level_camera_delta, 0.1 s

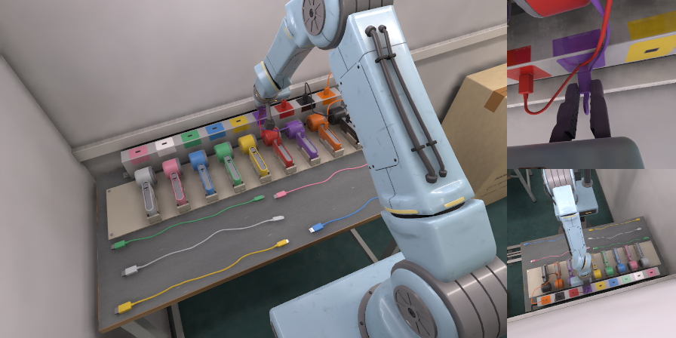R -20 525 752, -21 82 53, -93 0 -37, 15. Base. Camera 640, -6 73 68, 100 8 0

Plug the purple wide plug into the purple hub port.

R500509500500500500493 B500500500
